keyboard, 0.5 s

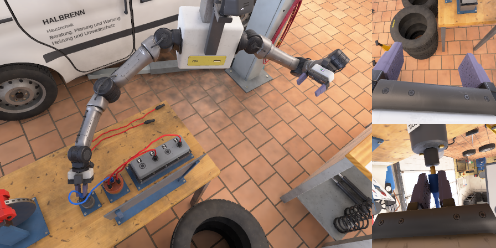R -340 1107 308, 6 63 -78, 100 0 8, 17. L 662 787 741, -65 55 -53, -47 27 84, 94. Camera 1263, 9 84 53, 99 -11 0

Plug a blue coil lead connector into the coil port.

R> f8 x17
